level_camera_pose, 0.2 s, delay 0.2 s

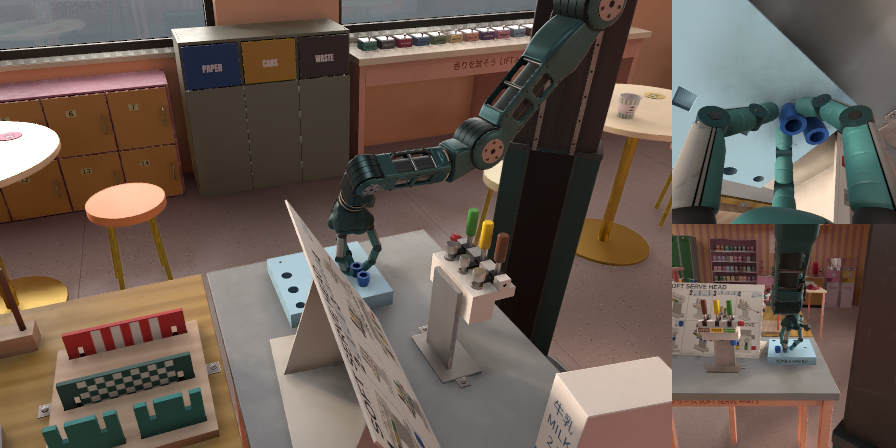R 38 691 971, 7 99 -12, 49 -14 -86, 23, tips 0 -15 149, 20 11 152, -18 11 151. Base. Camera 750, 0 52 86, 100 0 0
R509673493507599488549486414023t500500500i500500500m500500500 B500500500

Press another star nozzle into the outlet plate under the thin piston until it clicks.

R509664494505600492549490413008i490495496m509495496
